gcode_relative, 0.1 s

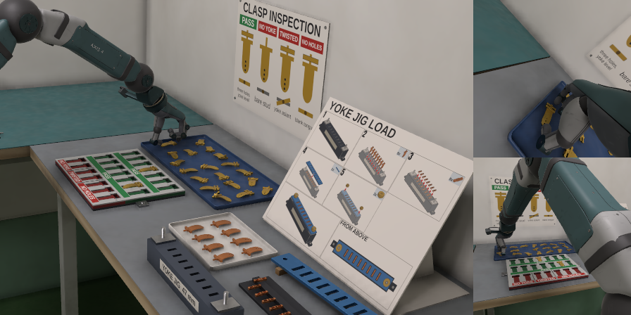R 481 -539 7, 2 2 -100, 56 -83 0, 30, tips 16 16 107, 16 78 108, 6 44 75. Base. Camera -1359 -509 672, 93 -11 -35, -10 -99 6

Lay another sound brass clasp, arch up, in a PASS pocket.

G91 G1 X-0.3 Y0.0 Z-1.9 A-0.1 B-0.1 C-0.2 S30.1
